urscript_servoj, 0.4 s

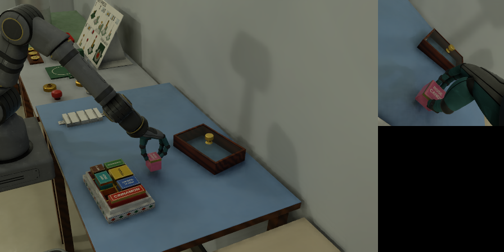R joints 37 20 -2 116 61 27 -92, 446 -215 68, 0 0 -100, 100 2 0, 31, tips 13 17 104, 20 61 106, 6 61 105. Torso joints 500. Base. Camera 50 -1176 771, 41 76 -50, 89 -45 3
servoj([0.6468, 0.3475, -0.0418, 2.0221, 1.0634, 0.4734, -1.5987])
rq_move(156)
set_thumb([0.013, 0.017, 0.104])
set_index([0.020, 0.061, 0.106])
set_middle([0.006, 0.061, 0.105])
set_torso([0.500])
set_base([0.000, 0.000, 0.0000])

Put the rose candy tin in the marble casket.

servoj([0.7542, 0.2132, -0.1859, 1.9758, 0.8655, 0.7613, -1.5563])
rq_move(204)
set_thumb([0.014, 0.031, 0.101])
set_index([0.019, 0.053, 0.104])
set_middle([0.005, 0.054, 0.103])
